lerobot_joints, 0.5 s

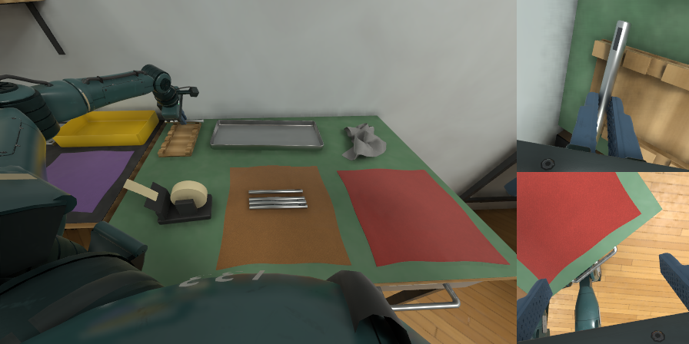R joints 129 58 -112 102 -69 97 -139, 430 -301 1021, 0 0 -100, 0 -100 0, 110. L joints 96 68 -104 68 80 -57 -57, 572 577 865, 43 23 -87, -77 -41 -48, 11. Torso joints 302. Base. Head 25 45. Camera 103 35 1232, 64 30 -71, 42 -91 0
{"right_j1.pos": 128.7, "right_j2.pos": 58.2, "right_j3.pos": -112.0, "right_j4.pos": 101.9, "right_j5.pos": -68.5, "right_j6.pos": 97.4, "right_j7.pos": -138.9, "right_grip.pos": 100, "left_j1.pos": 95.6, "left_j2.pos": 67.6, "left_j3.pos": -104.4, "left_j4.pos": 68.0, "left_j5.pos": 79.9, "left_j6.pos": -57.1, "left_j7.pos": -56.6, "left_grip.pos": 10, "t1.pos": 302.2, "forward.pos": 0.0, "left.pos": 0.0, "turn_left.pos": 0.0, "pan.pos": 25.0, "tilt.pos": 45.1}

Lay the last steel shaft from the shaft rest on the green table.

{"right_j1.pos": 128.5, "right_j2.pos": 58.4, "right_j3.pos": -112.2, "right_j4.pos": 102.2, "right_j5.pos": -68.7, "right_j6.pos": 97.0, "right_j7.pos": -138.8, "right_grip.pos": 100, "left_j1.pos": 101.7, "left_j2.pos": 69.7, "left_j3.pos": -104.5, "left_j4.pos": 83.2, "left_j5.pos": 77.3, "left_j6.pos": -68.3, "left_j7.pos": -45.7, "left_grip.pos": 0, "t1.pos": 305.1, "forward.pos": 0.0, "left.pos": -0.1, "turn_left.pos": 0.0, "pan.pos": 24.8, "tilt.pos": 45.1}
